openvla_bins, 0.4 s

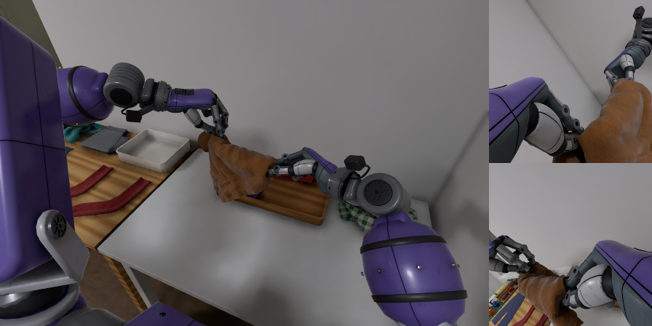R 59 13 554, -93 17 33, 16 -62 77, 0, tips 14 44 125, 24 50 126, 3 46 125, -10 44 55. L -58 -75 608, 48 64 60, -86 49 16, 0, tips 11 -37 125, 25 -45 124, 4 -49 126, -10 -44 55. Base. Camera 1468, -3 -79 -61

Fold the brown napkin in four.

128 100 116 132 136 117 1 128 128 128 128 128 128 128 128 128 128 128 128 130 142 138 127 127 130 0 128 128 128 128 128 128 128 128 128 128 128 128 128 128 128
